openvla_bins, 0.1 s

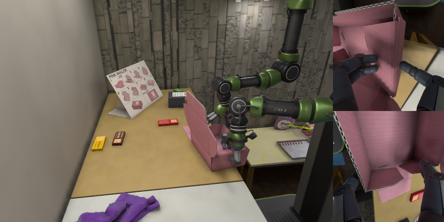R 244 96 1141, -33 89 32, -91 -21 -36, 126, tips 0 -70 145, 12 74 146, -12 80 143. L 260 183 948, -8 69 72, 14 73 -67, 41, tips 0 30 129, 12 -28 127, -12 -27 127. Base. Camera 643, -4 -90 -43

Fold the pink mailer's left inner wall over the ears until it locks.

128 128 128 128 128 128 255 128 128 128 128 128 128 128 128 128 128 128 128 128 128 128 81 128 128 128 128 128 128 128 128 128 128 128 128
